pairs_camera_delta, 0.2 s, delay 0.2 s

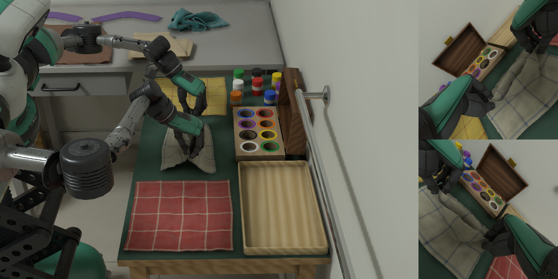R -54 26 1419, 2 82 57, 97 -15 18, 0, tips 15 37 125, 19 52 126, 3 51 127, -13 47 122, -28 49 109. L -50 -75 1563, 2 82 57, -96 -15 25, 0, tips 16 -38 125, 23 -53 126, 4 -52 126, -13 -48 122, -28 -49 110. Base. Camera 898, -2 -82 -58

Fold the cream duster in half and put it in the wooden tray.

R: position x=+2 y=-24 z=-22 rotation rx=+0.0 ry=+0.2 rz=-0.3 thumb thumb_x=+3 thumb_y=+27 thumb_z=-11 index index_x=+0 index_y=-14 index_z=-6 middle middle_x=+2 middle_y=-10 middle_z=-5 ring ring_x=+0 ring_y=+1 ring_z=+0 little little_x=+0 little_y=+0 little_z=+0 | L: position x=+0 y=-24 z=-21 rotation rx=-0.2 ry=+0.1 rz=-0.1 thumb thumb_x=+1 thumb_y=-25 thumb_z=-11 index index_x=-3 index_y=+14 index_z=-6 middle middle_x=+0 middle_y=+6 middle_z=-3 ring ring_x=+1 ring_y=+1 ring_z=-1 | base forward=+0 left=+0 turn_left=+0.0
